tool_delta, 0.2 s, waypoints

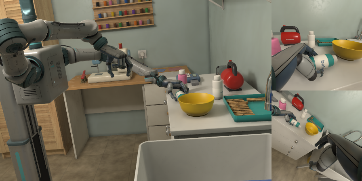R -92 235 1118, 1 100 0, 99 -1 -14, 55, tips 15 13 122, 24 83 123, 7 82 123, -9 32 78, -19 32 71. L 189 432 1316, 21 69 -69, -96 27 -2, 42, tips 15 -18 122, 21 -76 123, 4 -73 124, -13 -68 120, -27 -69 107. Camera 1317, -3 27 96, 99 11 0

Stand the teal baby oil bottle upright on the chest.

R500500500i500500500m500500500r500500500l500500500 L500500500500500500504t500503500i500497500m500497500r500496500l500497500
